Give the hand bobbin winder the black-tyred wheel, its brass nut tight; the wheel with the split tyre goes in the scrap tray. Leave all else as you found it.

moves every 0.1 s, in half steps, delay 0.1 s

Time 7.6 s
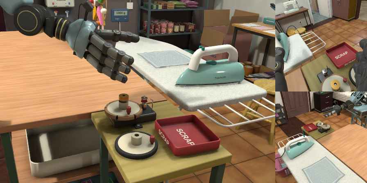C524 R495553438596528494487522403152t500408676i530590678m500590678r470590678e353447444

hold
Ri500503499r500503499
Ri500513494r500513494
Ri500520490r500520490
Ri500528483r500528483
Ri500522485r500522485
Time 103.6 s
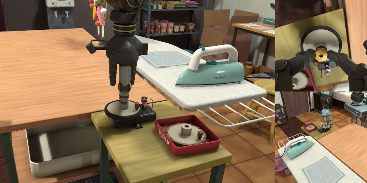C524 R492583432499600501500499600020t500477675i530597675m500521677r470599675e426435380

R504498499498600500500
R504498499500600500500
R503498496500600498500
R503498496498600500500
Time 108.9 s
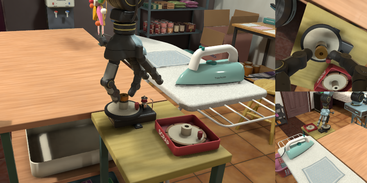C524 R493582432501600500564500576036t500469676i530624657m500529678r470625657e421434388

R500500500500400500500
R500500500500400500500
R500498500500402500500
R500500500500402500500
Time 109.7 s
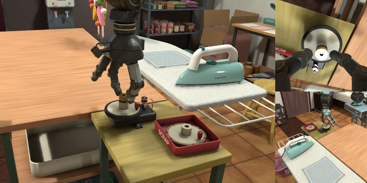C524 R493582432500600500433500575036t500469676i530624657m500529678r470625657e429436374

R500500500500400500500
R500502500500400500500e521514469
R500502500500400500500
R500502500500404500500t500503500m500498500
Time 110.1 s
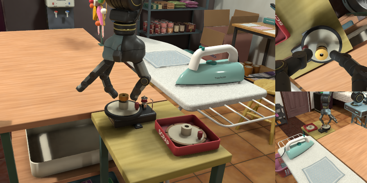C524 R493582432500600500400500504036t500469676i530624657m500529678r470625657e434439365

R500502500500412500500t500505500m500496500
R500502500500428500500t500505500
R500502500500450500500t500505500m500496500
R500502500500472500500t500505500m500496500
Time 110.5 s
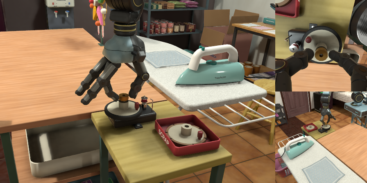C524 R493583432500600500415500448029t500473676i530624657m500526678r470625657e438443359

R500500500t500505500m500496500
Rt500499500m500496500
Rt500510496i500499501m500487495r500498502
Rt500521491i500496504m500470486r500495505
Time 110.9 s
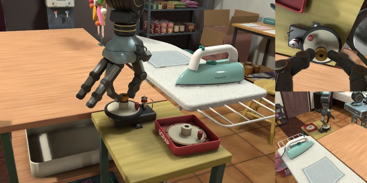C524 R493583432500600500419500441024t500475676i530624657m500523678r470625657e439443358

R500500500500502500500t500531485i500492507m500457476r500493506
R500498500500504500500i500491507r500492507
R500498500500512500500t500530486i500492506r500492506
R500498500500522500500i500492506r500492506
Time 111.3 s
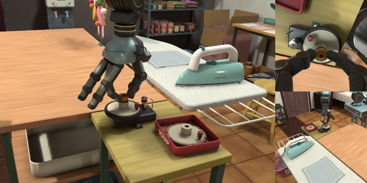C524 R493583432500600500418500443020t500477675i530618663m500521677r470618663e439443359

R500498500500538500500i500492505r500492506
R498498500500558500500i500492505r500492505
R498498500500576500500
R500498500500590500500i500494504r500498501
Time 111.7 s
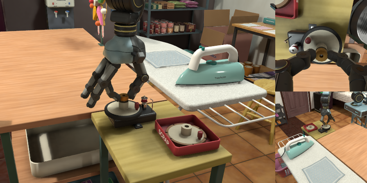C524 R493583432500600500404500473020t500478675i530606671m500521677r470607671e436441363

R500498500500598500500i500494503r500496502
R500498502500602498500
R500498502500602500500
R502498502500600500500i500497501r500496502
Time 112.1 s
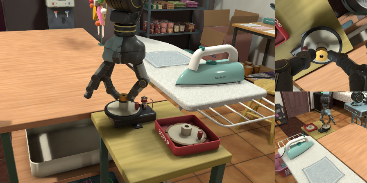C524 R493583432500600500409500541020t500478675i530600674m500521677r470603673e431438371

R502498500500600500500i500496502r500496502
R502498500500602498500
R502498500500602500500i500497501r500497501
R504498501500602500500
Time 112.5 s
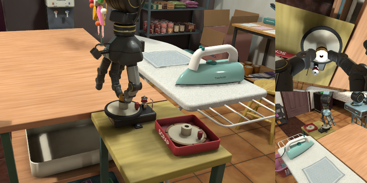C524 R492583432500600500451500587020t500478675i530597676m500522677r470599675e428436377

R504498501500600500500r500497501
R504498501500600498500
R504498499500602500500
R504498499500602500500
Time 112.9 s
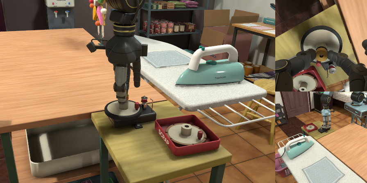C524 R492583432500600500521500598020t500478675i530595676m500521677r470596676e424435384

R504498499498602500500
R504498499498600500500
R505498497500600500500
R505498497500602500500
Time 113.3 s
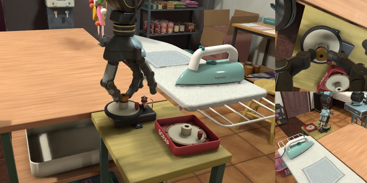C524 R492583433500600500585500552020t500478675i530595676m500521677r470596676e419434392

R505498497500602500500
R503498496500602500500
R503498494500602500500
R503498494498600500500
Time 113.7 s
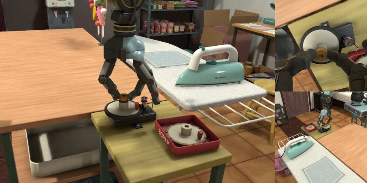C524 R492583433500600501598500482020t500478675i530595676m500521677r470596676e416434398

R503498494498600500500
R501498494500598500500
R501498494500592500500
R501498494500580500500
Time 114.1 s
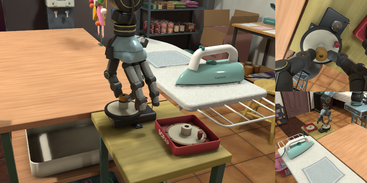C524 R493583433500600500569500428020t500478675i530595676m500521677r470596676e414435403

R499498496500570500500
R499498496500560500500
R499498496498550500500
R499498496498542500500
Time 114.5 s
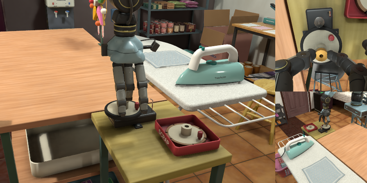C524 R493583433500600500520500402020t500478675i530595676m500521677r470596676e411436409

R499498496500536500500
R499498496500532500500
R499498496500528502500
R499498496500528502500
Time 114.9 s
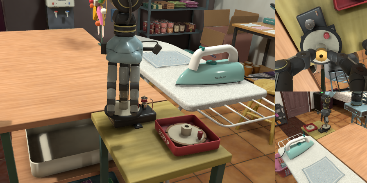C524 R493583433501600500496500400020t500478675i530595676m500521677r470596676e410436411

R499498496500528500500
R499498496500528500500
R498498498500528500500
R498498498500528500500
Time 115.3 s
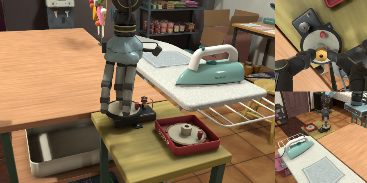C524 R493583433500600500474500404020t500478675i530595676m500521677r470596676e408437414

R498498498500528500500
R498498498500528500500
R498498498500530500500
R498498498500530500500
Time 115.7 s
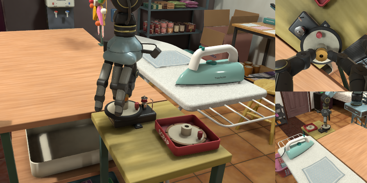C524 R493583433500600500457500410020t500478675i530595676m500521677r470596676e408438416

R498498498500530500500
R498496498500530500500
R498496498500528500500
R498498498500528500500
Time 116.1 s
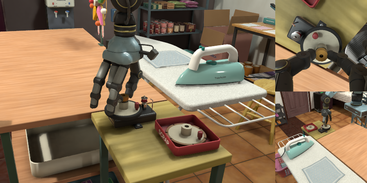C524 R493583433500600500439500421020t500478675i530595676m500521677r470596676e406438418

R498498498500530500500
R498496498500530500500
R498496500500530500500
R498498498500526500500
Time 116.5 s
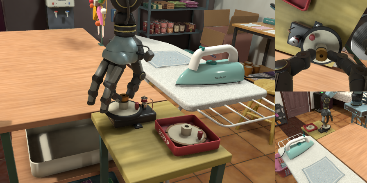C524 R493583433500600500424500435020t500478675i530595676m500521677r470596676e405439420

R498498498500520500500
R500500500500498500500
hold
hold
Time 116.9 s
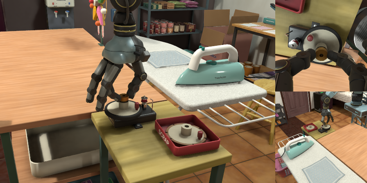C524 R493583433500600500418500442021t500477675i530595676m500522677r470596676e405440422

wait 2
R500498498t500524489m500465483
Rt500509497m500486495
R500496498t500499500m500500501
R500494498m500501500
R500486500
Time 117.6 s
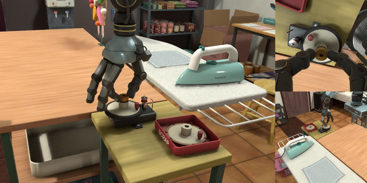C524 R493583433500600500419500441025t500475676i530595676m500524678r470596676e405440421

R498474500502502500500t500500499m500500499
R496452497t500498499m500501499
R491436495t500498500i500507497r500507497
R477422489t500494501i500518490m500506501r500516491
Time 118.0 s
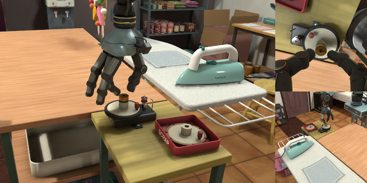C524 R492576432500600501419500442026t500475675i530595676m500524677r470596676e402437419

R462420482t500491501i500520488m500509501r500519489
R459426478t500488500i500518488m500511501r500516489
R461438478t500488500i500513491m500511500r500514490
R470456483i500509493r500510492
